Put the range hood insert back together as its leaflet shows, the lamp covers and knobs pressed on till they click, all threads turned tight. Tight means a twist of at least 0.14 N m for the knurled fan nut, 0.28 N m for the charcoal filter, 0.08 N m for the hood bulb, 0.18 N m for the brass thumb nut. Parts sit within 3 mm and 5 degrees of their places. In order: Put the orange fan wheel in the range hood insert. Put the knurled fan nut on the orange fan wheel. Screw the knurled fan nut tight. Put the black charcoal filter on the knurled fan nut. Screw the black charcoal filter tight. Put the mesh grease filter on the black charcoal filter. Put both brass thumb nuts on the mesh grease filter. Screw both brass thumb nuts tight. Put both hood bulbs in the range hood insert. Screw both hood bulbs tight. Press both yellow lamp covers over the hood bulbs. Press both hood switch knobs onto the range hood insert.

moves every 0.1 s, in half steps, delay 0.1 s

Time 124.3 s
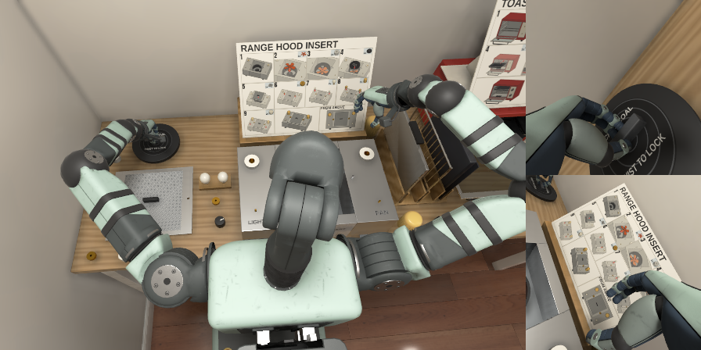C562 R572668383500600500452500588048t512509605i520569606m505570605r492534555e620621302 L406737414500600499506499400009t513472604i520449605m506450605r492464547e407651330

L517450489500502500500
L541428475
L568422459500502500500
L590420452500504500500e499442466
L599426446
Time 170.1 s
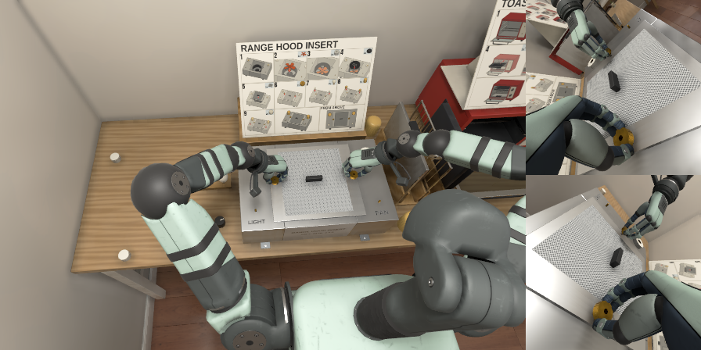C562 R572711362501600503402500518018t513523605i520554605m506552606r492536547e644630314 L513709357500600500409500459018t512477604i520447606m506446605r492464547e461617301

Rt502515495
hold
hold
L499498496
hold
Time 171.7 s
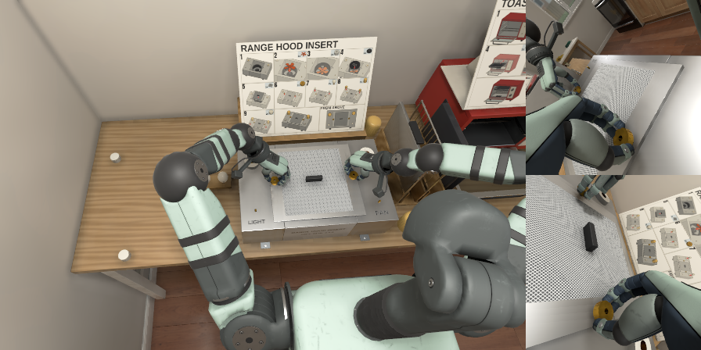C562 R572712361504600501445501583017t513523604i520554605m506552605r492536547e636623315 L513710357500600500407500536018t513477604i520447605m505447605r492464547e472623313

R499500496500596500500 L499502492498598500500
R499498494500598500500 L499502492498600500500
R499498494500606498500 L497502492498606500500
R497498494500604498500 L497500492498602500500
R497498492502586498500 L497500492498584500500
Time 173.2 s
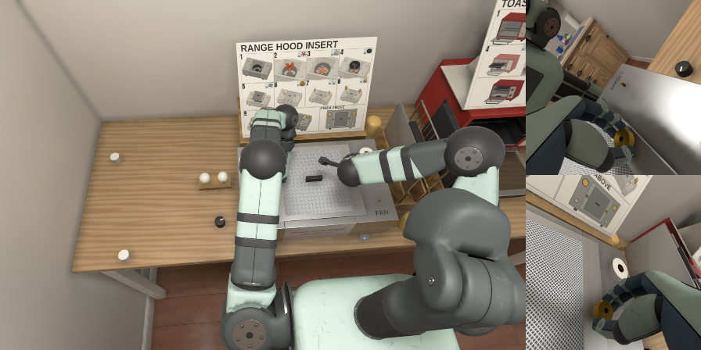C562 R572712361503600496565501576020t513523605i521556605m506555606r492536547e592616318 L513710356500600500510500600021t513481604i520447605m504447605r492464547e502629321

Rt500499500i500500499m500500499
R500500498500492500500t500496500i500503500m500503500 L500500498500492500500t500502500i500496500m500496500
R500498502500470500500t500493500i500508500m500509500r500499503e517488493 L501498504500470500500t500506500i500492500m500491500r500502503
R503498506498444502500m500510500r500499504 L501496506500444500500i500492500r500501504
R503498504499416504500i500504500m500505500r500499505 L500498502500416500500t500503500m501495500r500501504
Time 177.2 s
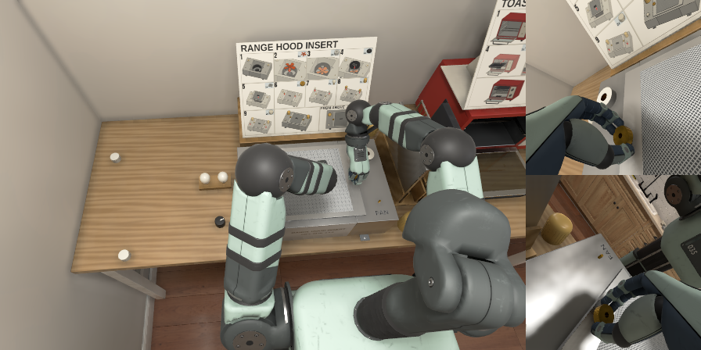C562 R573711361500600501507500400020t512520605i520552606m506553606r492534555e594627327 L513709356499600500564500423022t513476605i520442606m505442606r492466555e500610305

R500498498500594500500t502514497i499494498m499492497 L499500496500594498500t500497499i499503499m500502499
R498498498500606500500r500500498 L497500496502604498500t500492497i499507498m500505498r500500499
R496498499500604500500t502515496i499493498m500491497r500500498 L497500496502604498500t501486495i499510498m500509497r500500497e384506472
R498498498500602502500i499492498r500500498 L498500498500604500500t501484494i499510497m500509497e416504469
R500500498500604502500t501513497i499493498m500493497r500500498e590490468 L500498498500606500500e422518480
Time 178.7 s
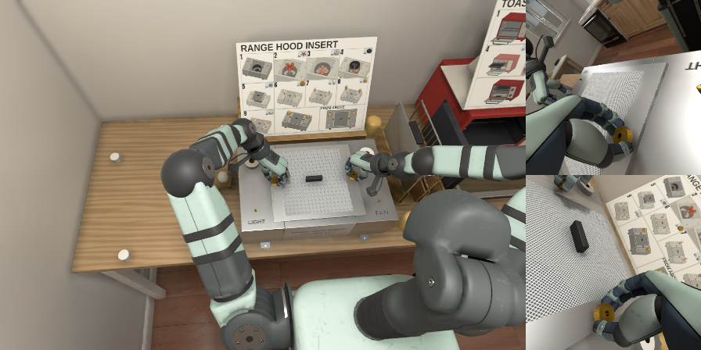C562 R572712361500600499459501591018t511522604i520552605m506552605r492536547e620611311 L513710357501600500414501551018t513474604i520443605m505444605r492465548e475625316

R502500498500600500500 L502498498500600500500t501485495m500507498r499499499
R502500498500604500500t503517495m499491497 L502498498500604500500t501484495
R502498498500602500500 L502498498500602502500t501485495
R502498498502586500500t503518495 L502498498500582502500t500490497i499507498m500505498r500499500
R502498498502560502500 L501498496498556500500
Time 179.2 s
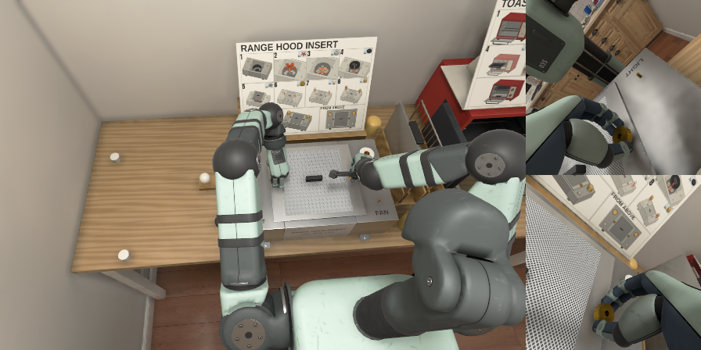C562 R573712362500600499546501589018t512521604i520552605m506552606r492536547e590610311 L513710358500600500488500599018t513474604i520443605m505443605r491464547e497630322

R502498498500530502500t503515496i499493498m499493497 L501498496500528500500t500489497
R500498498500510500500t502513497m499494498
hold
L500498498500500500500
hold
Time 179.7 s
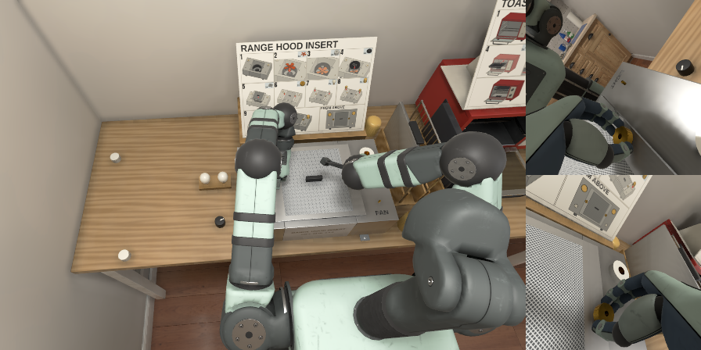C562 R573712362500600500563500578018t512521604i520552605m505552606r492536547e587611312 L513710357500600499506501600018t513475604i520444605m505444605r491464547e500630322

hold
R502500498500504500500t501509498i499496499m500496498 L500498498500504500500t500492498i500504499m500503499
R502500498500506500500t500502500i500499500m500499500 L500498498500508500500t500498500i500501500m500501500
Rt500499500i500501500m500501500 Lt500501500i500499500m500499500
R500500498500502500500
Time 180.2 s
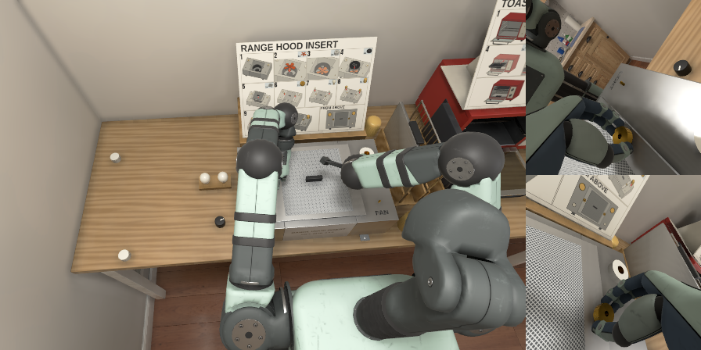C562 R573712362500600500565500576020t512520605i521553606m505553606r492536547e587611312 L513710357500600499510501600020t513476605i520442606m505443605r491464547e501630322

Ri500501500m500501500 L499498496t500501500i500499500m500499500
R500498498500496500500t500499500i500501500m500501500 L499498496500496500500t500501500m500499500
R500498498500476500500t500497500i500504500m500504500 L500498498500476500500t500504500i500496500m500496500
R502498498500452500500t500493499i500509499m500511499r500499503 L500500498500452500500t500508500i500494500m500493500r500501503
R500500498500420500500t500494500i500509500r500499504 L499500496500420500500i500496500m500495500r500502505
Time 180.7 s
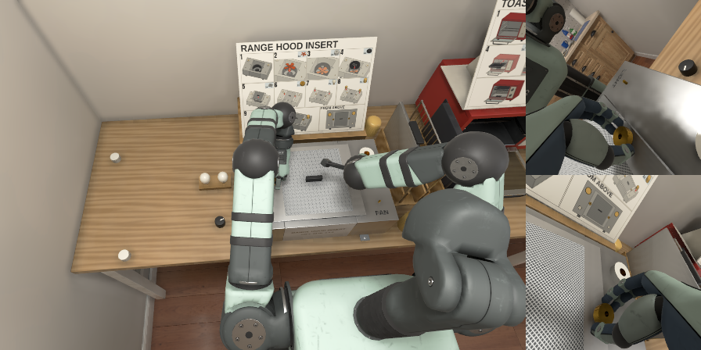C562 R573712362500600499551501586029t512516605i521557605m505558606r492536547e590610311 L513710358500600499493501600029t513480605i520438606m505438605r491464547e496630322

R498500498500398500500t500498500m500506500r500499504 L499500494500398500500r500502506
R497500496502394500500t501501500i499502500r500499505 L499498496500394500500m501501500r500501505
R499500496502398500500t501502500r500499504 L501498496500398500500
R501500496500398500500m501499500r500499504e611518495 L501500496500398500500r500500502
R500498498500394500500t500501500e586522495 L499498496500394500500e421476450
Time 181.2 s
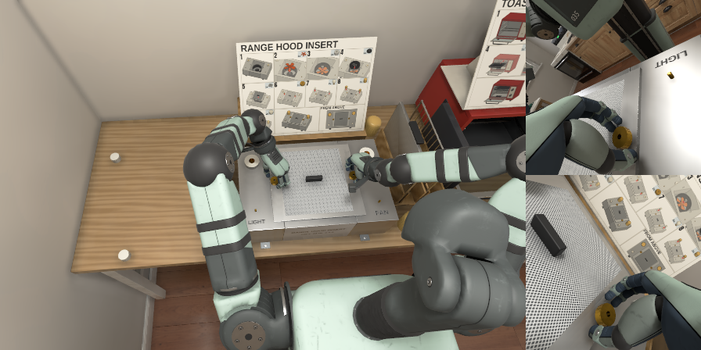C562 R572713361501600499463501593036t513515604i520563605m505564606r492534554e619610310 L513710357501600499416501554035t513485605i520437606m506437605r491466554e474625315

R498496498500388500500 L497498496502390500500
R497498496500384500500 L497498496502388500500
R502498498500382502500 L499498496500384500500
R504498497500382502500 L502498498500382500500
R504498497500382500500 L502498498500382502500
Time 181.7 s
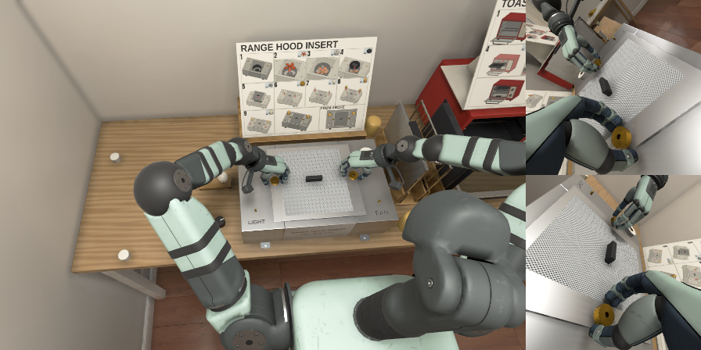C562 R572712361500600500401500515035t513515604i520563605m506563606r492534555e630619314 L513710356501600500411500455035t513485605i520437606m506437605r491466555e461617301

R501500496502384500500 L502498498500384502500
R501500496500388500500 L502498498500388500500e551470500
R503498495500394500500 L504498499502392500500e548492521
R503498495500398500500 L502498500502396502500e560502537
R501498496500402498500 L502496500500400502500
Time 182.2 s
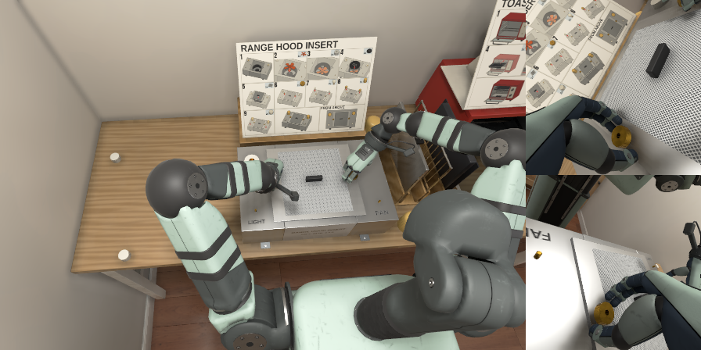C562 R572712361500600500434500425035t513515604i520563605m506563606r492534555e613625326 L513710356500600500490500401035t513485605i520437606m506437605r491466555e472611301

R501500496502404498500t500501500m500498499 L504498499500404500500t500498500i500502500m500501500
R503500495502416500500t500504500i500496500m500494499 L506498499500414500500t500495500i500505500m500504500
R503498495500434500500t500505500 L504498497500432502500t500494500i500506500m500505500
R500498498500462500500i500496500m500495500 L502498498500460502500t500494500i500506500m500505500
R498498498500490498500t500504500i500496500m500496500 L500500498500488500500t500495500i500506500m500505500
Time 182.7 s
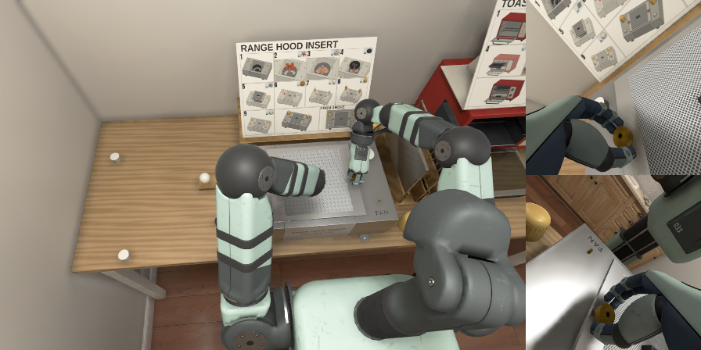C562 R573711361500600500495500400026t513519604i520559605m506557605r492534555e596628328 L513709356499600500553501415025t513479605i520442606m506441605r491466555e497610305

Rt500504500i500496500m500496500 L499500496500502500500t500495500i499501500m499500500
R499500496500504500500t500504500i500496500m500495500 L499500496500504500500t500495500m500499500
Rt500499500i500496500m499500500 L501500496t500498499i499503499m500502499
R501498496500502500500t500499500i500496500 L499500496500502500500t500493498i499508498m500507498r500500499
R500498498500520500500i500496500 L500500498500518500500t500487496i499512497m500510497r500500498
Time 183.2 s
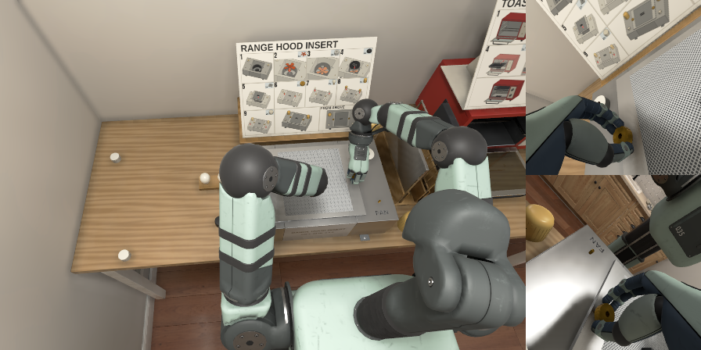C562 R573711361500600500494500400022t513520605i520553605m505555605r492534555e597628328 L513709356499600500552501415020t513475604i520443606m505442605r491466555e496610305

R498498498500542500500i500495500m500501500 L499500496500542500500t501484495i499512497m499510497e447500498
R497498496500568500500t500505499i500499499m500498499 L499500494500570498500r500500498
R497500496500590500500t500510498i499497499m500496499r500500498 L497500496500592498500r500500498e393500476
R496500499500602500500t501513497i499495498m500494498 L497500496500602498500m500509497r500500498e407496464
R496498499500604500500r500500497 L497500496502604498500r500500498e428500467
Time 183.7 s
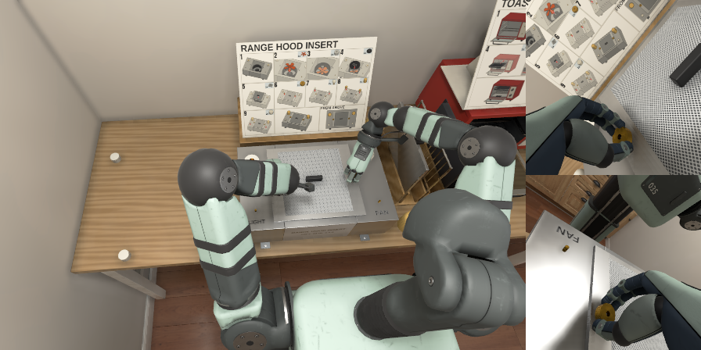C562 R573712360501600500434500425018t513523604i520552605m505555605r492534554e613625326 L513710356500600500491500400017t514474604i521446605m505444605r491466552e477609300

R496498501500604500500i499494498m500494498 L497500496502608498500e426518481
R496500501500608502500r500500498 L498500498502612500500t500485495r500499498
R496500503500612502500t500511497r500500498 L496500501500616498500
R496500503500614500500t500513496i499494498m500494498r500500498 L496500501500616498500
R498500502500614500500t500515496i499493498m500493498r500500498e525476464 L498502500502616498500r500499498
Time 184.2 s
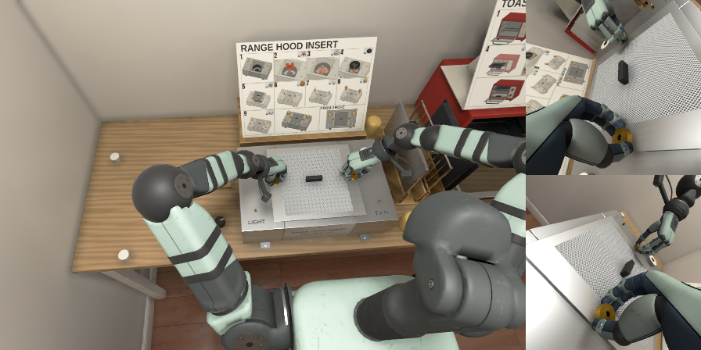C562 R572712361500600499401501515017t513522604i520551605m505554605r492534551e629619315 L513710356500600500411500455017t513475604i521446605m505444605r491465549e462616301

R498500502502614500500t500517495r500500498 L498502500502616500500
R500500502502614500500m500493497r500501498 L498500500500614500500
R503500504500610500500t501517495i498494498r500501498e436466492 L500500502500610500500
R503500504500608500500e430480507 L500502502500608500500
R502500502502602500500 L500500500500602500500
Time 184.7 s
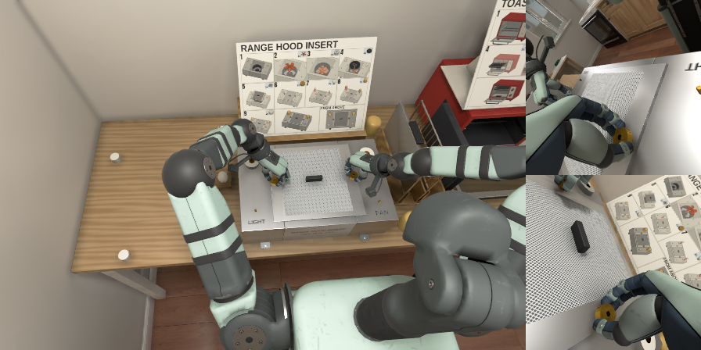C562 R572712361501600499461501592017t513523604i520551605m506554605r492535548e620611310 L513710357501600500415501553017t513474604i521446605m505444605r491464547e474625315

R504500501502598502500t501515496m499493498r500501499 L502500500500598502500
R506498501500604502500t501513496i499495498m499494498e371492502 L502500500500602502500
R506498499500608500500t501515496i499494498m499493498 L502500500500606502500
R506498499500594500500t501512497i499495498m500495498 L504498499498592500500
R506498497500572500500t500513497 L504498499500568500500
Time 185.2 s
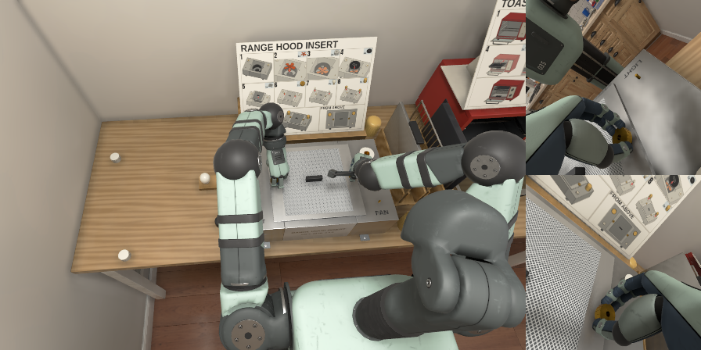C562 R572712362500600499547501588017t513523604i520551605m505554605r492536547e590609311 L513710357501600499489501599017t513474604i521446605m505444605r491464547e495630322

R506498497500540500500t500515496i499494498m500494497 L504498497500538500500t500487496i498508498m500507498r500500499
Rt501516495m500493497 L504498497500514502500t500485495i498509497m500508497
R506498497500502500500t501517495i499493498
hold
Rt500517495
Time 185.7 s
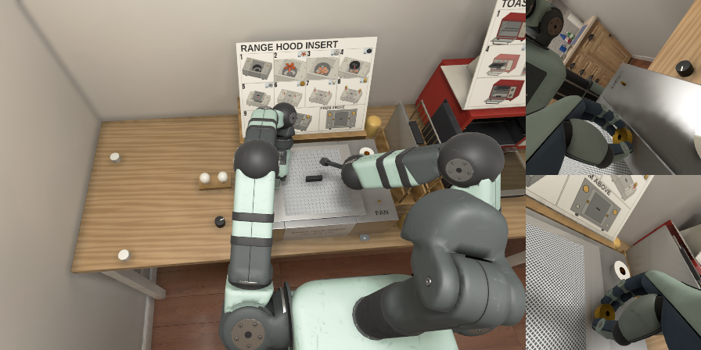C562 R572712362500600500563500578017t514523604i521551605m505554605r492536547e586611311 L513710357500600499506501600017t513474604i520446605m505444605r491464547e500631322

hold
L504498497
L506498497
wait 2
R502498498 L506498497502504500500t500491497i499505498m500505498
Rt500513496i499495498m500494498 L506498497502508500500t500499500i500501500m500501500
R502498498500504502500t500504499i499498499m500498499 Lt500501500i500499500m500499500
R502498498500506502500t500499500i500501500m500500499
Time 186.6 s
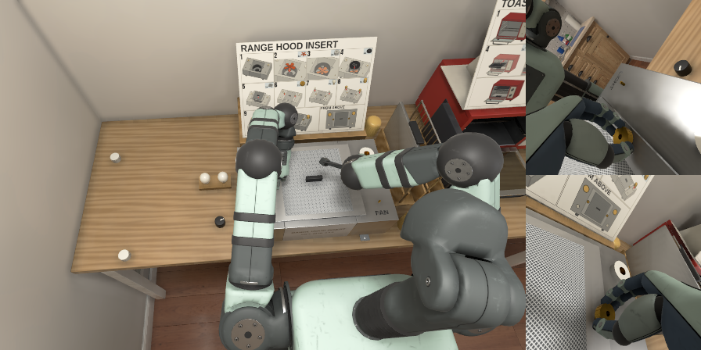C562 R572712362500600500564500577018t513523604i521552605m506554605r492536547e586611311 L513710357500600500509500600020t514476605i521445606m505443606r491464547e501630322

R502500498500504500500m500501500 Lt499501500m500499500
R502500498500502500500t500499500i500501500 L502500498500496500500i499500500m500499500
Ri500501500m500501500 L502500498500476500500t499504500i499496500m500495500
R502498498500496500500t500497500i500503500m500503500 L502500498500452500500t499508500i499492500m500493500r500501504
R502498498500476500500t500493500i500510500m500506500r500499502 L499500496500420500500i499492499m500495500
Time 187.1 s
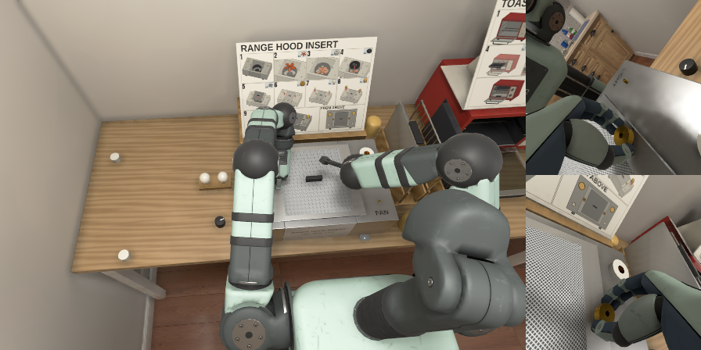C562 R572712362500600500565500576023t513520605i521554605m506557605r492536547e586611312 L514710358500600500492500600029t513480605i520440606m505438606r491464547e496630322

R502500498500450500500t500492500m500506500r500499504 L497500496500396500500i500495499m500498500r500500505
R500500498500420500500t500496500i499507500r500500505 L497500496500386500500i500499500m500501500r500501505
R500498498502398500500t499500500m500502500r500499505 L499498494500386500500i500501500
R501498496502394500500r500499504 L501498494500392500500i500502500r500501503e416474454
R501500496502398500500r500499503e626512503 L503498495500398500500
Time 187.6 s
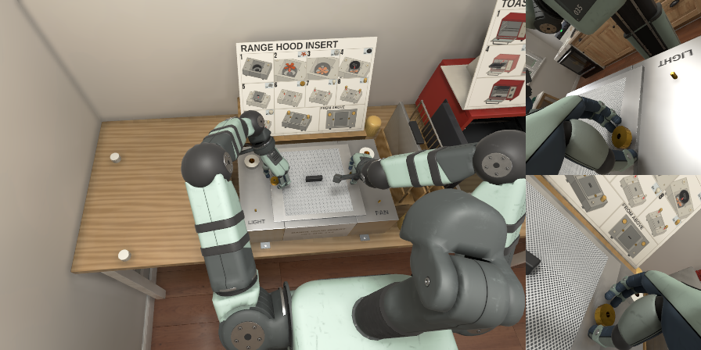C562 R572712362500600499499501600036t513515605i520563605m506563605r492534553e606608310 L513710357501600500413501549036t513485605i520436605m505437606r491466554e473624315

R500502498500398500500t500501500e596512495 L502498498500398500500
R498500498500394500500r500500501e576518496 L500498498502396500500
R498496498500388500500 L499498496502390500500
R500496498500384500500 L499498496500386500500
R504498497500384502500 L502496498500384502500
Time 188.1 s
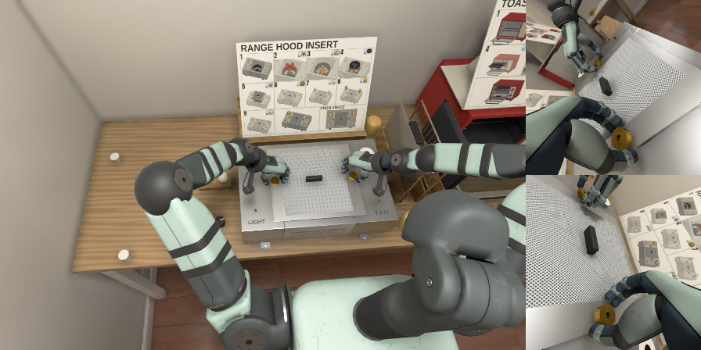C562 R571712361501600500416501555035t513515605i520563605m506563605r492534555e627614311 L513710356501600500411500455035t513485605i520437605m505437606r491466555e461617301

R504500497500384502500 L504498499500384502500
R504500497500386500500 L504498499500388500500e557468499
R502498498500392500500 L502498500500392500500e554486520
R499498496500398500500 L500498498500396502500e564498535
R499498496500402500500 L502498498502400502500
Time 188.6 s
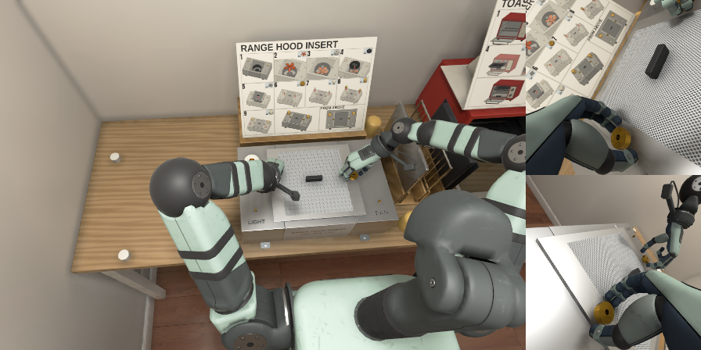C562 R572712361500600500409500458035t513515605i520563605m506563605r492534555e621622322 L513710356500600499490499401035t513485605i520437605m505437606r491466555e474611301

R501498496500402500500 L504498499502404502500t500498500m501502500
R505498495502396500500 L506496499502414502500t500495500i500504500m501505500
R505500495502392498500t500501500i500499500m500499500 L504498497500430500500t500495500m500506500
R501500496502406498500t500505500i500496500m500496500 L500500498500460500500t500495500i500504500m500506500
R497498496500428498500i500495500m500495500 L497500496500490500500t500495500i500504500m500501499
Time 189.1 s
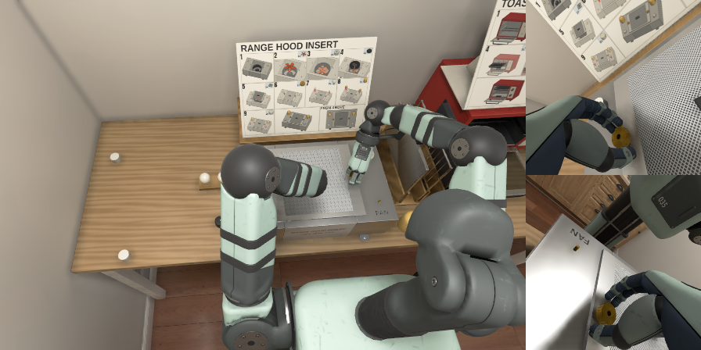C562 R573712361500600500478500402032t513517605i520562605m506561605r492534555e600628328 L514709357499600501553501416027t513480605i520441605m505441606r491466555e498610305

R497498496500460500500t500505500i500495500m500495500 Lt500495500i500504500
R499498494500490500500t500505500i500495500m500495500 Lt500495500i500504500
R501500496500504500500t500505500i500495500m500495500 L502500498500502500500t500495500i500499500
Rt500500499i500495500m500495500 Lt500495500
R502500498i500495500m499500500 L502500498500520498500t500496498i499504499m500502499e472502504
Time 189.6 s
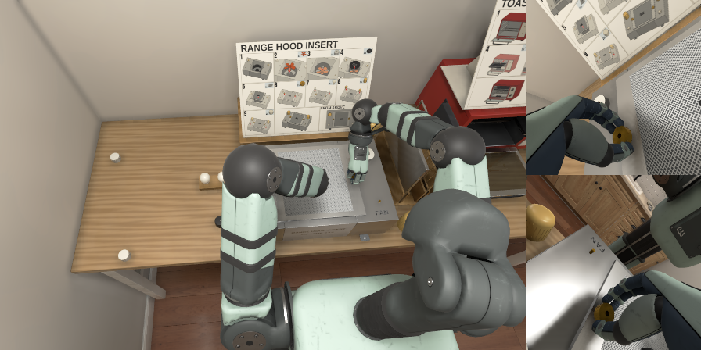C562 R573712361500600500494500400021t512521605i520555605m506555606r492534555e596629329 L513710356499600501552501415021t513474605i520441605m506440605r491466555e498610305

R502500498500502500500t501503500i500499500m500499500 L500500498500542498500t501490496i499508498m500506498r500500498
R500500498500518500500t501511498i499498499m500496498r500500499 L498500498500568500500t501489496i499509498m500507498
R498498498500538500500t502515497i499497499m500493498r500500497 L498500498500590500500r500500498e399500475
R500498498500562500500i499495498m500493497 L498500498500602500500i499506499r500500498e405498464
R497498496500586500500 L498498498502604498500t501487496i499506499r500500498e426500467
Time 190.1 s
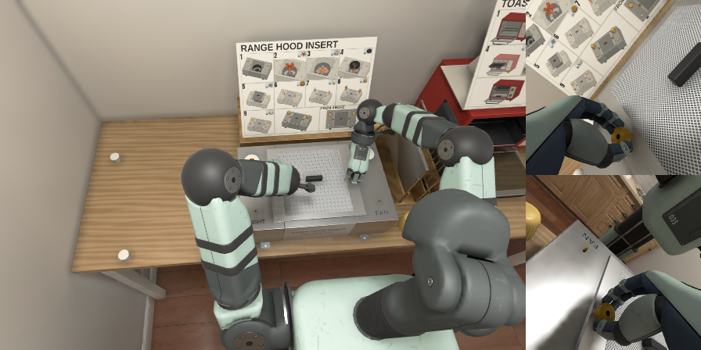C562 R573712361500600500469500405019t512523604i520554605m505555605r492534553e603628328 L513710356499600500490500400018t513474604i520444605m506442604r491466553e478609300

R498498498500600500500t501512497r500500498 L498498498502606498500t501484495i499507498m499506498r500500498e429516485
R498500498500608500500r500500498 L500498500500612500500i499508498r500500498
R496500501500612500500 L500500500502616500500r500500498
R498500500500612502500t501514497r500500498 L498500502502616498500t501483494i499507498r500499498
R498500500500612502500t501516496i499494499m499493498r500500498e562476456 L500500502500616498500
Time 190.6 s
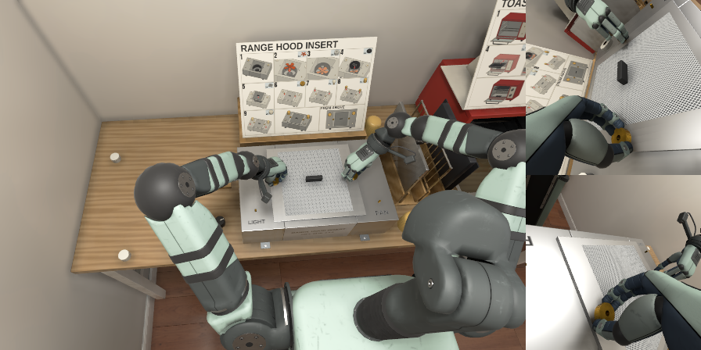C562 R572712361501600500404501474019t513522605i520553605m506554605r492534550e622621320 L513710356500600500411501455017t513474604i520445605m504443604r491466550e463616301

R498500500500614502500t501518495 L503500504500616500500i499506498r500499498
R498500502500614500500t502519494i499493498m499492497r500501498 L503500504500616500500
R498502502500614500500 L504500501500616500500
R498502502500612500500t502518494 L504500501500616500500
R500500502500610500500e433464488 L506500501500614500500t499483494r500499499
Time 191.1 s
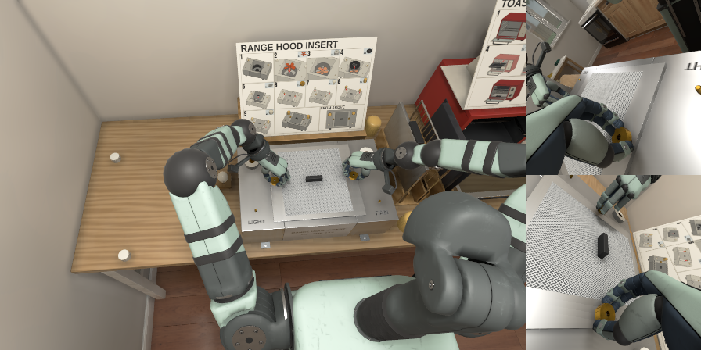C562 R572712361501600499429501570018t512522605i520552605m505554605r492535548e625612310 L512710357501600500416501554018t514474604i520445605m504444604r491465548e475625315

R502500502502608500500r500501499e430480503 L506500501498610502500
R502500502502604500500e426494518 L506498499498606502500
R504500501502602502500 L508498499500600502500
R504500501500606500500 L508498497500584500500
R504498499500608498500 L507498495500564502500t498484494i499508498
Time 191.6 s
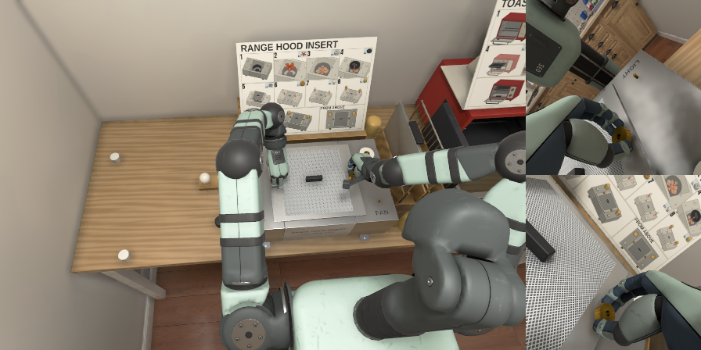C562 R572712361499600499515501599018t512523604i520553605m505553605r492536547e601608311 L513710358501600500490500599018t514474604i520444605m505443604r491464547e495631323

R504498499500594498500 L507498495498536502500
R506498499502570500500 L508498497498514502500
R506498497502538500500
L507498495
hold
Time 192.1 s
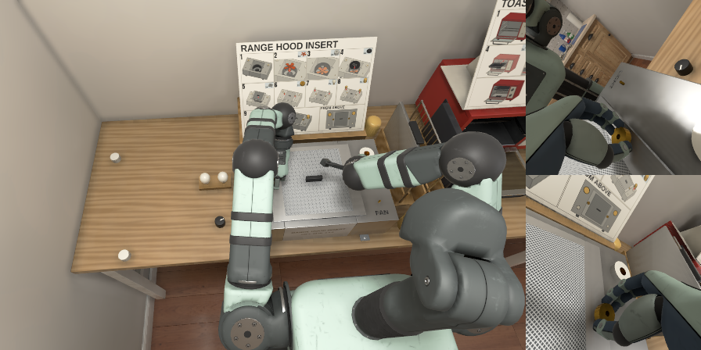C562 R572712362499600500562500578018t512523604i520553605m505554605r492536547e587611311 L513710358501600499506501600017t513474604i520444605m505443604r491464547e500631323

hold
R504498499498506498500t500509498i499497499m500496499 L507498495500504502500t499492498i500504499m500503499
R504498499498508498500t500499500i500499500m500499500 L507498495500506502500t500499500i499500500m500501500
R504500497500506500500i500501500m500501500 L507498495500504502500t500501500i500499500m500499500
R504500497
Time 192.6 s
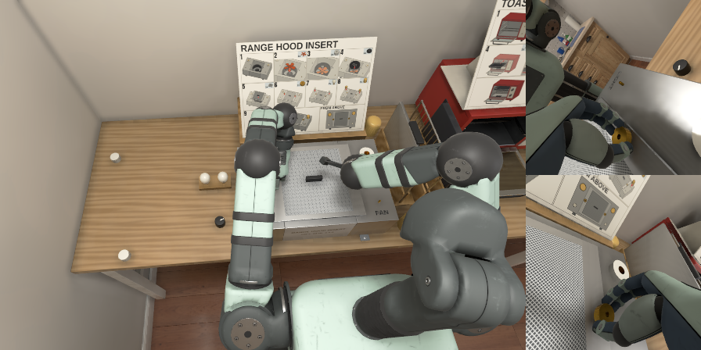C562 R573712362500600500565500576021t512520605i520553605m505554605r492536547e586611312 L513710358501600499509501600020t513476605i520443605m505442605r491464547e501631323

Rt500501500i500501500m500502500 Lt499500500i500499500m500498500
R502500498498496500500t500500499i500502500m500502500 L504498497500496502500t499500500i500499500
R502500498500476500500t500496500i500505500m500505500e521498505 L504500497500476502500t499504499i500495500m500495500
R500500498500450500500t500494500i500508500m500507500r500499504 L501500496500450500500t499508499i500493500m500495500r500501504
R498500498500420498500t500494500r500499505 L499500496500420500500t499508500r500502505
